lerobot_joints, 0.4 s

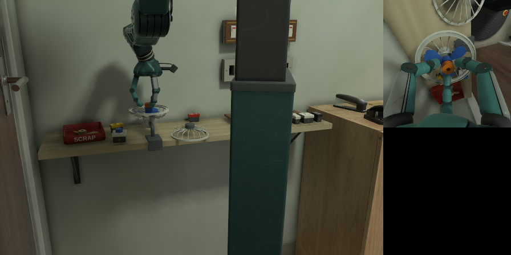R joints 60 23 66 -26 -68 -131, 278 -409 113, -1 13 -99, 24 96 12, 36, tips 0 -26 152, 23 13 152, -23 13 152. Torso joints 834. Base. Camera -126 700 365, 21 -94 -28, -98 -21 -1
{"j1.pos": 59.6, "j2.pos": 23.3, "j3.pos": 65.9, "j4.pos": -25.9, "j5.pos": -67.6, "j6.pos": -131.3, "grip.pos": 24, "thumb_x.pos": 0.0, "thumb_y.pos": -25.7, "thumb_z.pos": 152.1, "index_x.pos": 23.0, "index_y.pos": 13.3, "index_z.pos": 152.4, "middle_x.pos": -22.8, "middle_y.pos": 13.2, "middle_z.pos": 152.4, "t1.pos": 834.3, "forward.pos": 0.0, "left.pos": 0.0, "turn_left.pos": 0.0}

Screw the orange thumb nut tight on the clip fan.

{"j1.pos": 59.6, "j2.pos": 23.2, "j3.pos": 66.0, "j4.pos": -26.0, "j5.pos": -67.7, "j6.pos": -131.2, "grip.pos": 18, "thumb_x.pos": 0.0, "thumb_y.pos": -21.7, "thumb_z.pos": 152.1, "index_x.pos": 19.0, "index_y.pos": 11.3, "index_z.pos": 152.4, "middle_x.pos": -18.8, "middle_y.pos": 11.2, "middle_z.pos": 152.4, "t1.pos": 834.2, "forward.pos": 0.0, "left.pos": 0.0, "turn_left.pos": 0.0}
